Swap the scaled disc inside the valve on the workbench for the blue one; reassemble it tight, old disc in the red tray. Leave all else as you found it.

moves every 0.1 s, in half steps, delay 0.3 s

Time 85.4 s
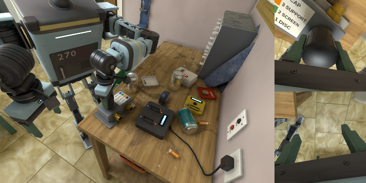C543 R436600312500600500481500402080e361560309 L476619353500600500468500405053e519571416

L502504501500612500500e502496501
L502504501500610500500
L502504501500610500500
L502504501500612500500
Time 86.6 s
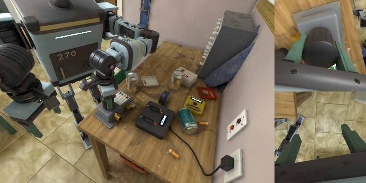C543 R436599312500600500481500402080e361560309 L476619353500600499470501595053e520570416

L503502500500610500500e500496500
L503502500500610500500
L503500500500610500500
L503500500500610500500
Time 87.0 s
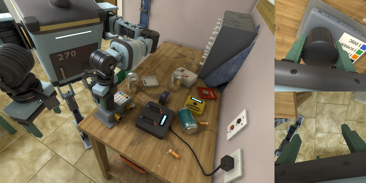C543 R436599312500600500481500402080e361560309 L476619354500600499551501586053e520570417

L503496500500610500500e500492500
L503494500500602500500
L503492500500562500500
L503492500500522500500
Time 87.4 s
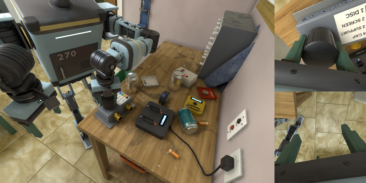C543 R436599312500600500481500402080e361560309 L476619354500600499598500520053e520570417

hold
hold
L500492500501494498514
L500492500501484498500
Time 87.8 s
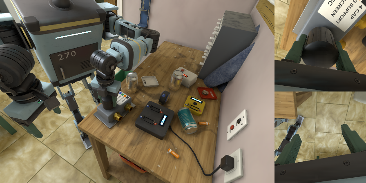C543 R436599311500600500481500402080e361560309 L476619354500600500596500471053e520569417

L500494500500450500500
L500502500500416500500
L500502500500400500500e500498500
L500500500500398500500
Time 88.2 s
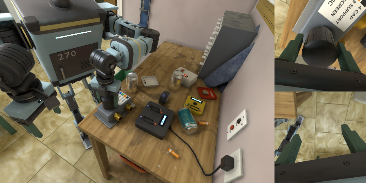C543 R436599312500600500481500402080e361560309 L476618354500600500597500476067e520568417

L500500500500398500500
L500502500500396500500e500500500
L500500500500396500500
L500500500500398500500
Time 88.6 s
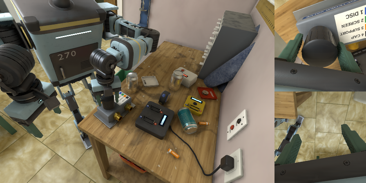C543 R436599311500600500481500402080e361560309 L476618354500600500590500544067e520568417

L500502500500398500500e500498500
L500500500500396500500
L500500500500396500500
L500502500500398500500
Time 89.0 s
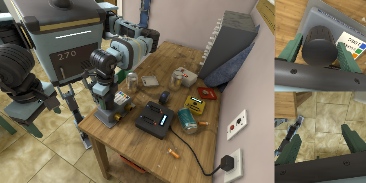C543 R436599311500600500481500402080e361560309 L476619354500600500533500595067e520569417

L500500500500398500500e500498497
L500500500500396500500
L500500500500396500500
L500500500500398500500e498498499
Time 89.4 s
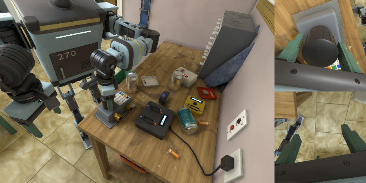C543 R436600312500600500481500402080e361560309 L476619354500600500456500590067e520569417

L500502500500398500500
L500500500500396500500
L500502500500396500500
L500500500500398500500e498496499
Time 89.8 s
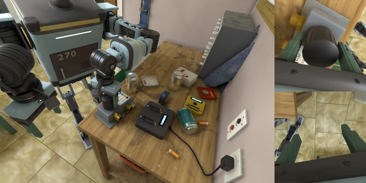C543 R436599312500600500481500402080e361560309 L476619354500600500406500533067e520569417

L500500500500398500500
L500500500500398500500
L500502500500396500500
L500500500500396500500e500498500
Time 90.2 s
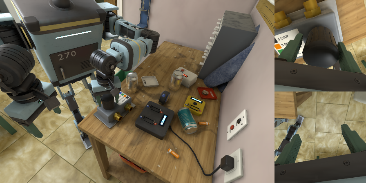C543 R436599311500600500481500402080e361560309 L476619354500600500410500456067e520569417

L500502500500398500500
L500500500500398500500
L499500502500396500500e502500501
L500500500500404500460
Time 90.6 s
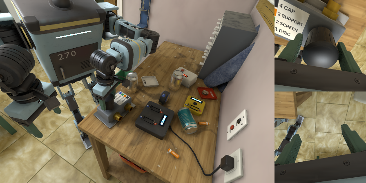C543 R436600311500600500481500402080e361560309 L476619354500600500467500406067e520570416

L500502500500442500460
L500500500500486500460
L500500500500518500490
L500500500500540500490
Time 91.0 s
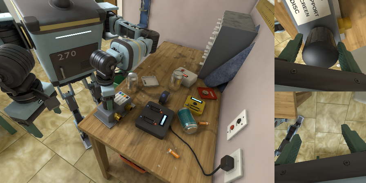C543 R436600311500600500481500402080e361560309 L476619354500600500541500409062e520570417

L500500500500568500490
L500502500500594500500e500494500
L500502500500604500500
L499500502500606500500
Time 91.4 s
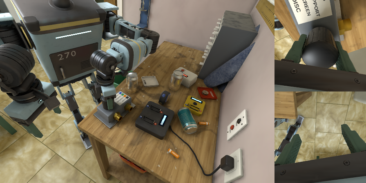C543 R436599311500600500481500402080e361560309 L476619354500600500535500406053e520570417

L499500502500608500500
L499502502502608501500e502496501
L499502502502606501500
L500502503502606501500
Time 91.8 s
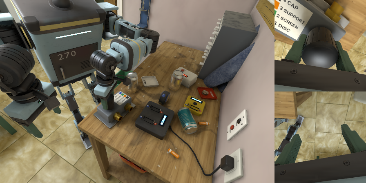C543 R436600311500600500481500402080e361560309 L476619353500600500462500408053e520570416

L500502503502608501500
L500502503502608501500e502498501
L500502503502606501500
L502502504502606501500
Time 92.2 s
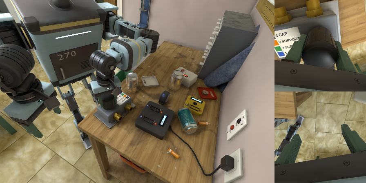C543 R436599311500600500481500402080e361560309 L476620353500600500403500474053e520570416

L502502504502608501500e502498501
L502502504502608501500
L502502504502606501500
L503502502503606500500
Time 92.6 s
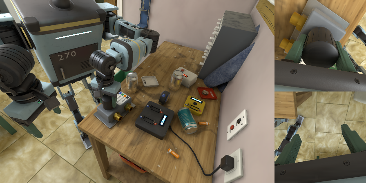C543 R436599311500600500481500402080e361560309 L476620353500600499415501553053e520569416

L503502502503606500500e500496503
L503502502503606500500
L503502502501608498500
L504502501501608498500
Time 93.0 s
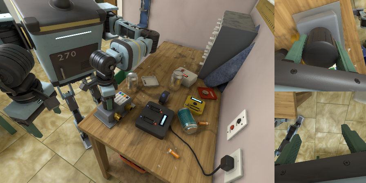C543 R436599311500600500481500402080e361560309 L476620353500600499470501595053e520570416

L504502501501606498500e500494500
L504502501501606498500
L503502500501606498500
L503502500501606498500
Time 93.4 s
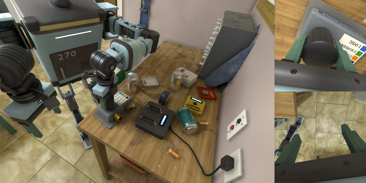C543 R436600311500600500481500402080e361560309 L476620354500600499549501587053e520570417

L503502500500608500500e500496500
L503502500500600500500
L501500498501562498500
L501500498
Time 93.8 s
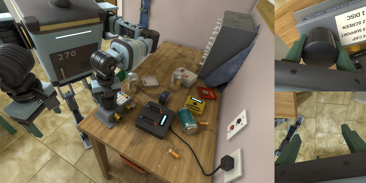C543 R436599312500600500481500402080e361560309 L476620354499600500597501525053e520570417

hold
L501500498500500500500
hold
hold
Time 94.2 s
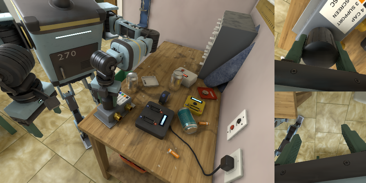C543 R436599312500600500481500402080e361560309 L476620354499600500597501477053e520569417

L501500498500496500514
L501500498500484500500
L501500498500448500500
L500500500501410498500e500496500
L500500500501392498500
L500500500498390499500
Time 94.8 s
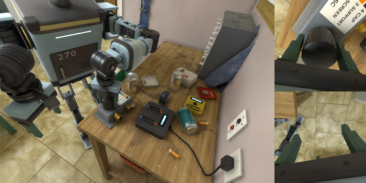C543 R436599311500600500481500402080e361560309 L476620354499600500599501487067e520569417

L499500502500392500500
L500500500500390500500e500498500
L498500499500390500500
L500500500500390500500
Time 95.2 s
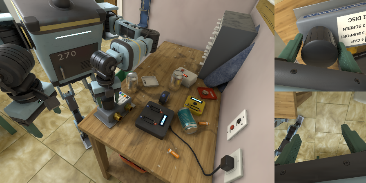C543 R436599311500600500481500402080e361560309 L476620353500600500584500554067e520569417

L500500500500390500500e500498500
L500500500500390500500
L500500500500390500500
L500502500501390498500e498500499
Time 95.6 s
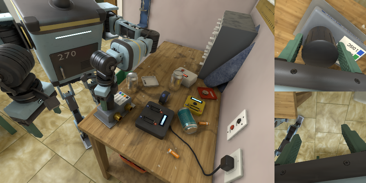C543 R436599311500600500481500402080e361560309 L476620354500600500517500599067e520570417

L500500500500392500500
L500500500500392500500
L499500502500390500500e500500500
L500500500500390500500
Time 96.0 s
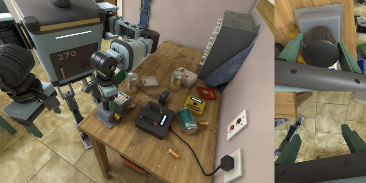C543 R436599312500600500481500402080e361560309 L476620354500600500438500579067e520569417

L500500500500390500500
L500500500500390500500e500500500
L500500500500390500500
L500500500500390500500
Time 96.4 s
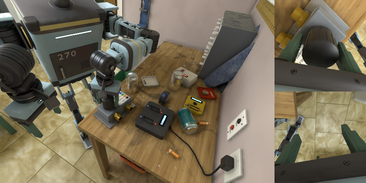C543 R436599312500600500481500402080e361560309 L476620354500600500400500497067e520570417

L500500500500390500500e500500500
L500500500500390500500
L500500500500390500500
L499500502500390500500e502500501
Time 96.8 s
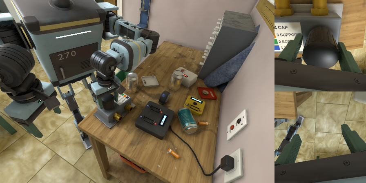C543 R436599312500600500481500402080e361560309 L476620354500600500428500431067e520570417

L500500500500390500500
L500500500500398500460
L500500500500440500460
L500500500500484500460
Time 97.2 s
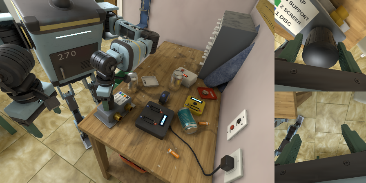C543 R436600311500600500481500402080e361560309 L476620354500600500503500400067e520570417

L500500500500516500460
L500500500500540500490
L500500500500570500490e500492500
L500500500500594500490
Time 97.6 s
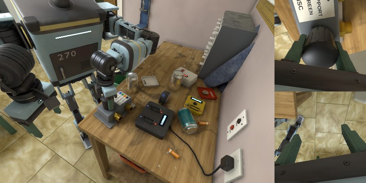C543 R436599311500600500481500402080e361560309 L476620354500600500548500412054e520571417

L500500500500604500500
L499500502500606500500
L499500502500608500500e502494501
L500500503500608500500
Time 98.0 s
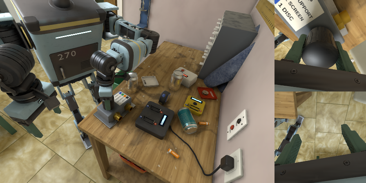C543 R436599311500600500481500402080e361560309 L476620354500600500501500400054e520570417

L500500503500606500500
L500500503500606500500
L500500503500608500500e502496501
L500500503502608501500
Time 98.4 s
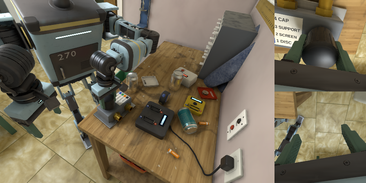C543 R436600311500600500481500402080e361560309 L476620353500600500428500431054e520570416

L500500503502606501500
L502500504502606501500e502496501
L502500504502608501500
L502500504502608501500
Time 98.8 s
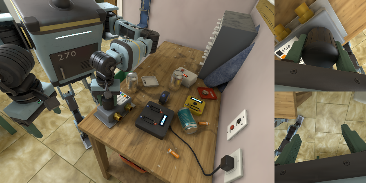C543 R436600311500600500481500402080e361560309 L476620353500600500400500505054e520570416

L502500504502606501500
L503500502502606501500e502494501
L503500502502606501500
L503500502502606501500
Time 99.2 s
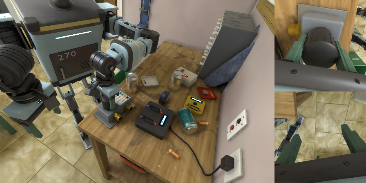C543 R436600311500600500481500402080e361560309 L476620353500600499435501576054e520570416

L503500502502606501500
L503500502503608500500e498496499
L503500502503608500500
L504500501501606498500
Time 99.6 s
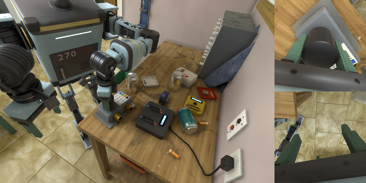C543 R436599311500600500481500402080e361560309 L476620353500600499520501598054e520570417

L504500501501606498500e500496500
L503500500501606498500
L503500500501606498500
L503500500501600498500e498496499
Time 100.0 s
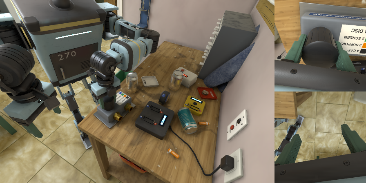C543 R436599311500600500481500402080e361560309 L476621354500600499585501552054e520569417

L503500500501562498500
L503500500501522498500
hold
hold
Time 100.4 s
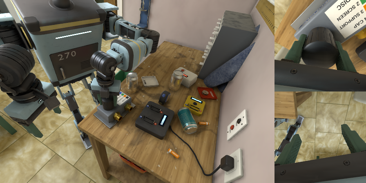C543 R436599312500600500481500402080e361560309 L476621354499600500599500486054e520569417

L502500501501494498513
L502500501501484498500
L503500500501448498500
L498500499500410500500
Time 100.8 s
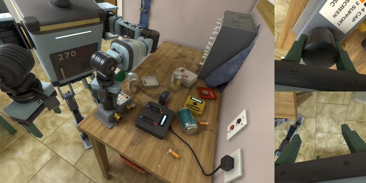C543 R436599312500600500481500402080e361560309 L476621354499600500597500476054e520569417

L497500500500394500500e500496500
L500500500500392500500
L500500500501390498500
L500502500501390498500
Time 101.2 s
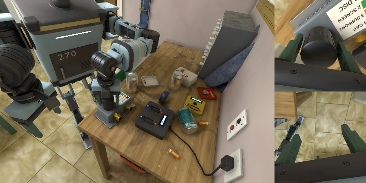C543 R436599312500600500481500402080e361560309 L476621354500600500597500525067e520569417

L500500500500390500500e500498500
L500500500500390500500
L500500500500390500500
L500500500500390500500e500500500
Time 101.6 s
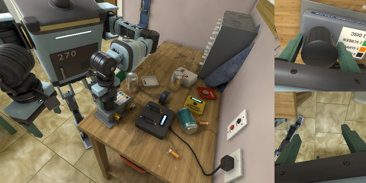C543 R436599312500600500481500402080e361560309 L476621354500600500556500583067e520570417

L500500500500390500500
L500500500500390500500
L500500500501390498500e500498500
L500500500501390498500
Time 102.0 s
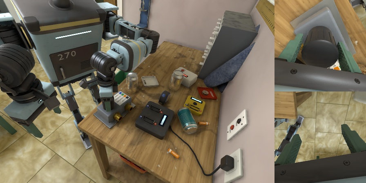C543 R436599312500600500481500402080e361560309 L476621354500600500476500597067e520570417

L500500500500390500500
L500500500500392500500
L500500500500392500500e500498500
L497500500500390500500
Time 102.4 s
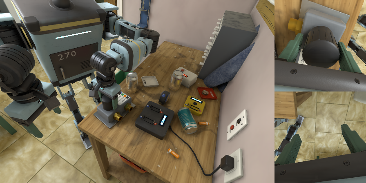C543 R436600312500600500481500402080e361560309 L476621354500600500412500547067e520570416

L499500502500390500500
L500500500500390500500e500500500
L501500498500390500500
L500500500500390500500
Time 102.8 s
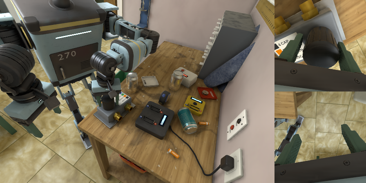C543 R436599312500600500481500402080e361560309 L476621354500600500406500467067e520570417

L499500502500390500500
L500500500500390500500e500498500
L500500500501390498500
L500500500501398498460
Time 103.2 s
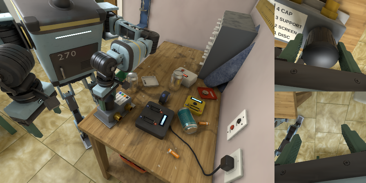C543 R436599312500600500481500402080e361560309 L476621354500600500462500408067e520571417

L500500500500438500460
L500500500498484499460
L500500500498518499460
L500500500500540500490
